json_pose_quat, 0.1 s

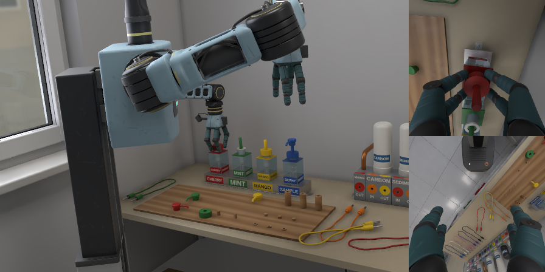R 411 -17 1256, 0 0 -100, 0 100 0, 112, tips 19 -66 131, 19 66 131, -19 66 131, -19 -66 131. L 282 701 950, -1 0 -100, 57 82 -1, 26, tips 20 20 130, 19 -22 130, -19 -22 130, -19 24 131. Base. Camera 112 -1282 1482, 6 97 -24, 99 -8 -8
{"right": {"position": [0.411, -0.017, 1.256], "rotation": [0.001, 0.000, -1.000, 0.001], "gripper": 0.112, "thumb": [0.019, -0.066, 0.131], "index": [0.019, 0.066, 0.131], "middle": [-0.019, 0.066, 0.131], "ring": [-0.019, -0.066, 0.131]}, "left": {"position": [0.282, 0.701, 0.950], "rotation": [0.003, -0.301, -0.954, 0.003], "gripper": 0.026, "thumb": [0.020, 0.020, 0.130], "index": [0.019, -0.022, 0.130], "middle": [-0.019, -0.022, 0.130], "ring": [-0.019, 0.024, 0.131]}, "base": [0.000, 0.000, 0.000]}

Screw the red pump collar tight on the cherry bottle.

{"right": {"position": [0.411, -0.017, 1.257]}, "left": {"position": [0.282, 0.701, 0.949], "rotation": [0.002, -0.302, -0.953, 0.003], "gripper": 0.040, "thumb": [0.019, 0.028, 0.130], "index": [0.019, -0.028, 0.131], "middle": [-0.019, -0.029, 0.131], "ring": [-0.019, 0.027, 0.132]}}
